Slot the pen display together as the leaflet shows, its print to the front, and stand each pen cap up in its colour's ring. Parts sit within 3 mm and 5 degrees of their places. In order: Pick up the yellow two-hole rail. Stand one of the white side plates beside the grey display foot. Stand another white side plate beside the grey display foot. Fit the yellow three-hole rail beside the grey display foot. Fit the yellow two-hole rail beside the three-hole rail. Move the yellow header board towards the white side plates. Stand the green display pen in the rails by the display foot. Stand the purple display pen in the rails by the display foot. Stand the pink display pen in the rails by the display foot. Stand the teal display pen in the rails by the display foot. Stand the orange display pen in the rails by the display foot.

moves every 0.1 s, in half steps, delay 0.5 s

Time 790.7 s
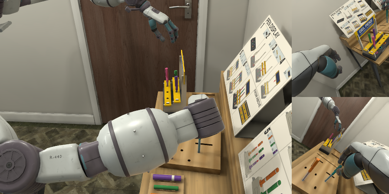C534 R534656431513594531512467594019t520542653i530582654m506582654e421624364 L510644594512599495408513536032t523435646i530383655m506382655e375586650

Rt501510497
Rt501510497
Rt502510497i500497500m500497500
Rt502508497
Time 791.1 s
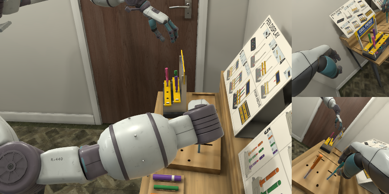C534 R534658431513594531512467594019t520542653i530582654m506582654e421625365 L510644594512599495408513536032t523435646i530383655m506382655e375586650

Rt502508497i500497500m500497500
Rt501508497m501497500
Ri500497500
Rt501506498m501497500
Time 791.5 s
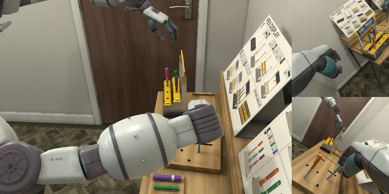C534 R534658431513594531512467594005t522554650i530578654m505579654e421625365 L510644594512599495408513536032t523435646i530383655m506382655e375586650

Rt500506498
hold
Rt500505499i500496500m500495499
R500498500
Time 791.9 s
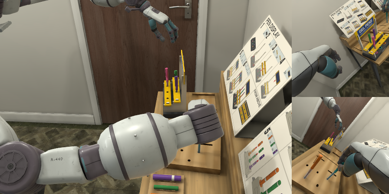C534 R534658431513594531512467594000t523559648i530577655m506578655e421625365 L510644594512599495408513536032t523435646i530383655m506382655e375586650

R500484500
R500468500
R500454504
R496452515
R488454544500498500500e507484497
R480458569
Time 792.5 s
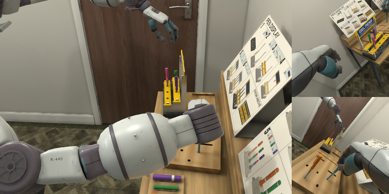C534 R534656431513594531513467594000t524559650i530576656m506577656e421625364 L510644593512599495408513536032t523435646i530383655m506382655e375586650

R476456585500498500500
R477456591500498500500
R477456591500498500500
R475458592500496500500e518492520
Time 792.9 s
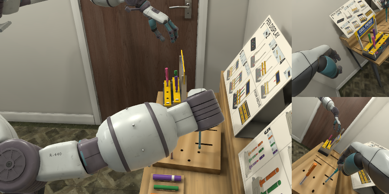C534 R533647436513594531512467594000t524559650i530576656m506577656e422621364 L510644593512599495408513536032t523435646i530383655m506382655e375586650

R474458590e521490521
R476456589502498499500e523492525
R477458591502498499500e524492531
R477456591e527490534
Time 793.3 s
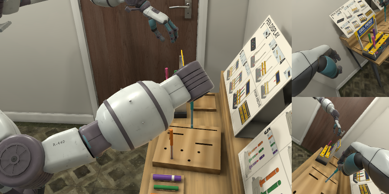C534 R528637455512594530511468594000t524559650i530576656m506577656e425621367 L510644594512599495408513536032t523435646i530383655m506382655e375586650

R474456590500498500500e528488535
R474460590500496500500e528488540
R477454591e530484543
R476460589502498499500e530484543
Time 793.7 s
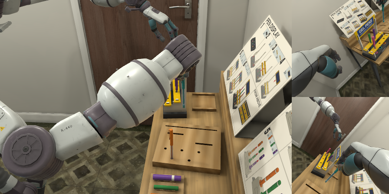C534 R523628475512594531509468594000t524559650i530576656m506577656e430618372 L510644593512599495408513536032t523435646i530383655m506382655e375586650

R476470589502498499500
R477484586
R482518569500498500500
R487548546
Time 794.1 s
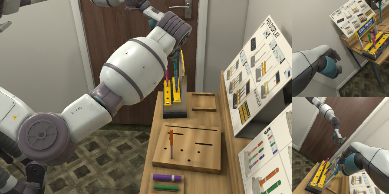C534 R517618495512595530507469595000t524559650i530576656m506577656e437615381 L510643594512599495408513536032t523435646i530383655m506382655e375586650

R493566523
R499570507
R501570502502500499500
R500568500e482530495
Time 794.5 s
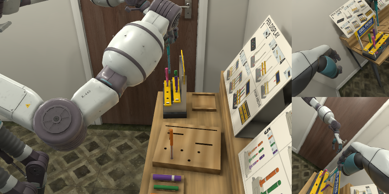C534 R512616513512595531506469595000t524559650i530576656m506577656e441614391 L510644594512599495408513536032t523435646i530383655m506382655e375586650

R500556500
R500542500
R500524500
hold
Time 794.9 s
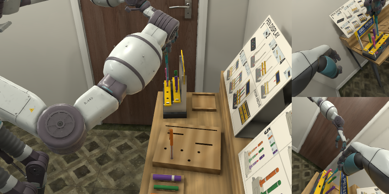C534 R511631516511594531506468595000t524559650i530576656m506577656e438622393 L510644593512599495408513536032t523435646i530383655m506382655e375586650

hold
hold
hold
hold
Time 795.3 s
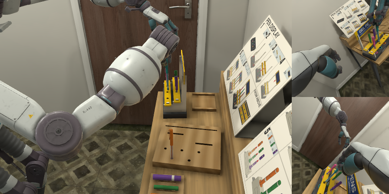C534 R511640516512594531505468595000t524559650i530576656m506577656e436626393 L510644594512599495408513536032t523435646i530383655m506382655e375586650

hold
R498504496503500501500
R497506495506500504500
R498508496
hold
R500504500
R500502500
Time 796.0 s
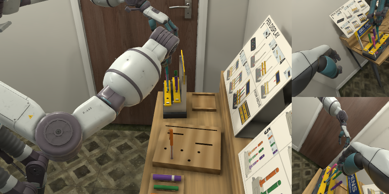C534 R511640516512594532506467594000t524559650i530576656m506577656e435627392 L510644594512599495408513536032t523435646i530383655m506382655e375586650

hold
hold
hold
hold
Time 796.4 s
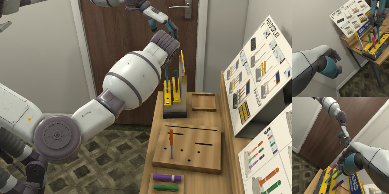C534 R511642515510594534506466594000t524559650i530576656m506577656e435628392 L510644593512599495408513536032t523435646i530383655m506382655e375586650

hold
R502504499
R502510499
R500512500
R500510500
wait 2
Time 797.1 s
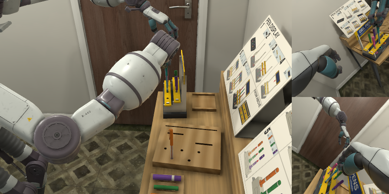C534 R511642515510594534506466594000t524559650i530576656m506577656e435628392 L510644594512599495408513536032t523435646i530383655m506382655e375586650

hold
hold
hold
R500522500
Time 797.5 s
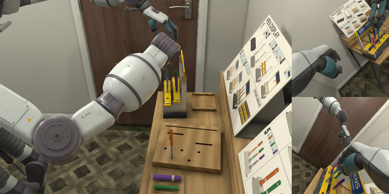C534 R511644515510594534506466594000t524559650i530576656m506577656e434629392 L510644594512599495408513536032t523435646i530383655m506382655e375586650

R500544500
R501548502
R501536502
R500532500
R500528500
R500516500
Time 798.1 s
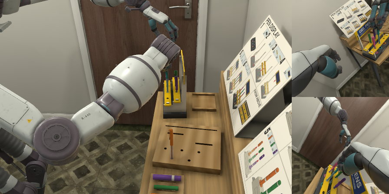C534 R511650515510594534506466594000t524559650i530576656m506577656e433632393 L510644594512599495408513536032t523435646i530383655m506382655e375586650

hold
hold
hold
hold
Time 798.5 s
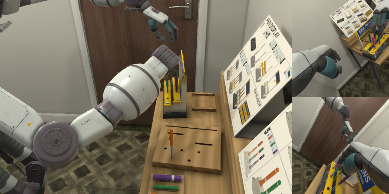C534 R511656515510594534506466594000t524559650i530576656m506577656e431635393 L510644594512599495408513536032t523435646i530383655m506382655e375586650

Rt499493502i500503500m500503500
Rt499492503
Rt499491503
Rt499493502i500503500m500503500
Rt499496500
Rt499497500i500503500
Rt498496500i500503500m500501499
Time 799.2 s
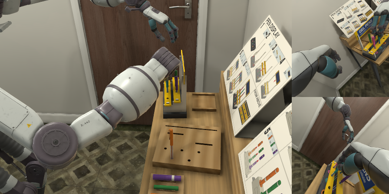C534 R511657515510594534506466594001t523557650i530578656m506579656e431635393 L510644594512599495408513536032t523435646i530383655m506382655e375586650

Rt498495500m500501499
Rt499495500
Rm500500499
hold
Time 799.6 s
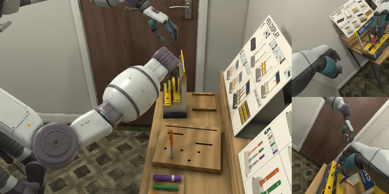C534 R511657515510594534506466594012t522548653i530581656m506582656e431635393 L510644594512599495408513536032t523435646i530383655m506382655e375586650

hold
R500476500e509482496
R499452498e514472491
R499442480
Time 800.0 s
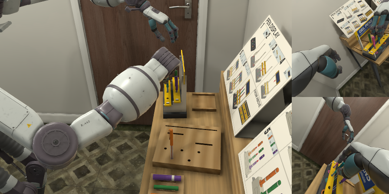C534 R511657515510594534506466594020t520543653i530584656m506583655e431635393 L510644594512599495408513536032t523435646i530383655m506382655e375586650

R498454459498502501500
R500470427498504501500
R499486401500504500500
R497496388500504500500
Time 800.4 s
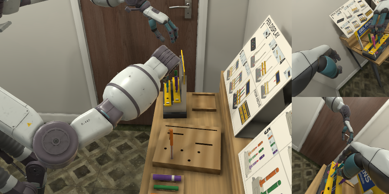C534 R511650515510594534506466594020t520542653i530584656m506582654e432632392 L510643594512599495408513536032t523435646i530383655m506382655e375586650

R496498391500504500500e460492426
R497496393500504500500e461488428
R496496391498504501500e459488433
R498496390499504503500e457488438
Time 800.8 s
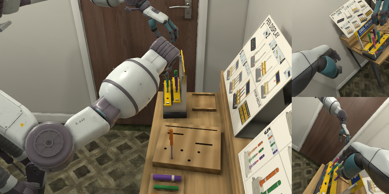C534 R511644501511594533508467594020t520542653i530584656m506582654e429629382 L510644594512599495408513536032t523435646i530383655m506382655e375586650

R498496390499504503500e456486441
R498498390498504501500e457486443
R498498390498504501500e457486447
R498496390498504501500e456484450
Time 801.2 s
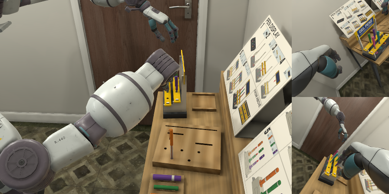C534 R510644473513594532512467594020t520542653i530584656m506582654e420628366 L510644594512599495408513536032t523435646i530383655m506382655e375586650

R499496392500506500500e458482454
R497504397498504501500e460486457
R499510405498504501500e466488465
R499524438
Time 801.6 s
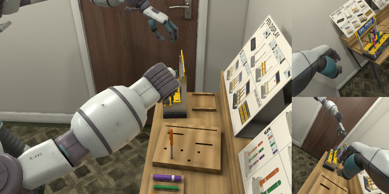C534 R510643452513594531515467593020t520542653i530584656m506582654e410625353 L510644593512599495408513536032t523435646i530383655m506382655e375586650

R501532471
R501526493
R500510500
hold
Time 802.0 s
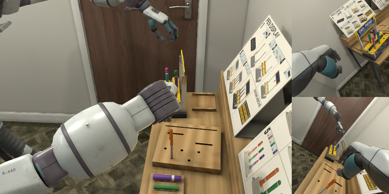C534 R510643429515594530518467593020t520542653i530584656m506582654e401622343 L510644593512599495408513536032t523435646i530383655m506382655e375586650

hold
hold
hold
hold
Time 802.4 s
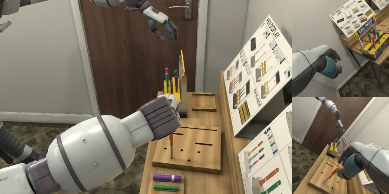C534 R510648425515594530518468593020t520542653i530584656m506582654e399623343 L510644594512599495408513536032t523435646i530383655m506382655e375586650

R502508499500492500500
R501518497499486498500
R502530499500490500500
R502536499500496500500
R500536500500498500500
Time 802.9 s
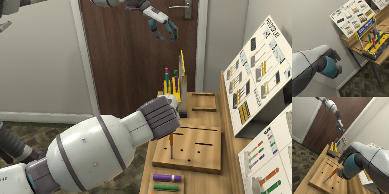C534 R510648425515594530518468593020t520542653i530584656m506582654e399623343 L510644593512599495408513536032t523435646i530383655m506382655e375586650

R500528500
R500514500
hold
hold
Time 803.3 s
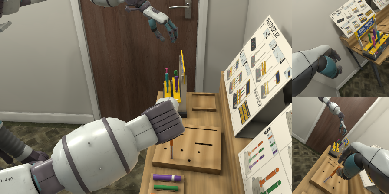C534 R510654425513594531511468594020t520542653i530584656m506582654e401625345 L510644594512599495408513536032t523435646i530383655m506382655e375586650

hold
Rt501509498i500496500m500497501
hold
Rt501509497i500496499
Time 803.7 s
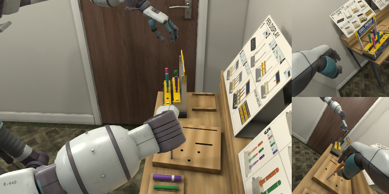C534 R510658425513594531511468594020t520542653i530584656m506582654e400627346 L510644594512599495408513536032t523435646i530383655m506382655e375586650

Rt501508498i500495499m500496500
Rt501507498i499495499m500496499
Rt501506498m500496499
Rt501506498i500496499m500496499
Rt501506498i500495499m500496499
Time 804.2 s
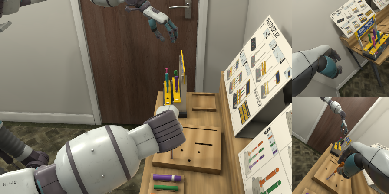C534 R510658425513594531511468594009t521551651i530580656m506580655e400627346 L510644594512599495408513536032t523435646i530383655m506382655e375586650

Rm501495499
Rt501505499i500495499m501495498
Rt500504499i500496499
Rt500504499i499497499
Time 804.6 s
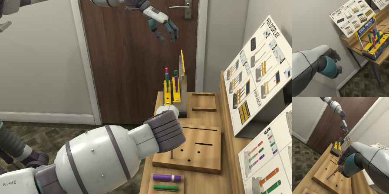C534 R510658425513594531511468594000t522556649i530576655m505577655e400627346 L510644594512599495408513536032t523435646i530383655m506382655e375586650

R500498500
R500484500
R500466500
R502454504e507478492
R500450513
R500454542
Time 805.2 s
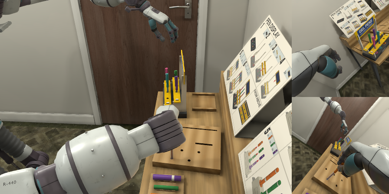C534 R510658425513594531511468594000t523556650i530574655m506575655e400627346 L510644594512599495408513536032t523435646i530383655m506382655e375586650

R502462572500498500500
R503474594
R504482600500498500500e537504535
R501486604e539504539
